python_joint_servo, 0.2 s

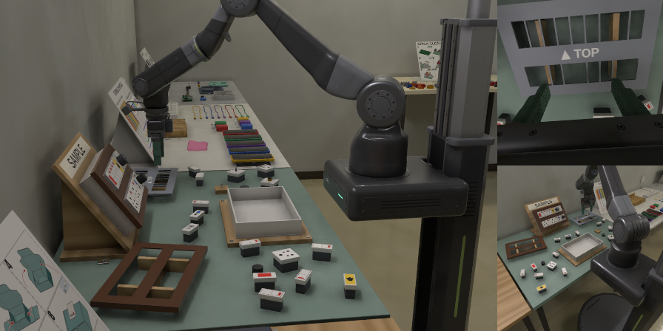R joints 21 61 61 0 59 -18, 630 -287 104, 0 0 -100, -6 -100 0, 82. Torso joints 506. Base. Camera 552 1292 544, -11 -95 -29, -99 12 -1
arm.servo_j([0.365, 1.063, 1.056, 0.004, 1.024, -0.308])
arm.gripper.move(0.082)
torso.move(0.506)
base.move(0.000, 0.000, 0.000)

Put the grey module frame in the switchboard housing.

arm.servo_j([0.366, 1.083, 1.057, 0.003, 0.998, -0.309])
arm.gripper.move(0.081)
